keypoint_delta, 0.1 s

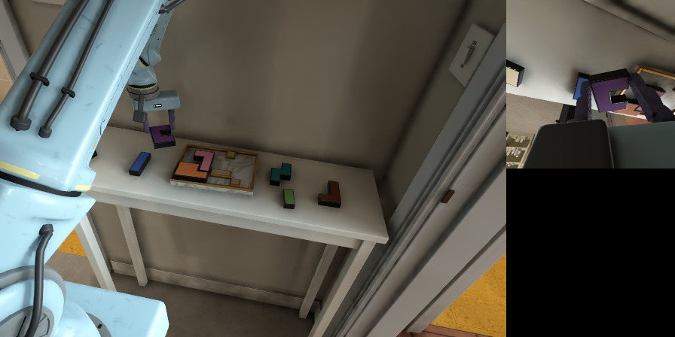R -222 427 643, 0 100 0, 92 0 38, 51. Camera 1351, 6 64 77, 100 -9 0

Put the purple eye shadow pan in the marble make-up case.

R560505499499500520501500477
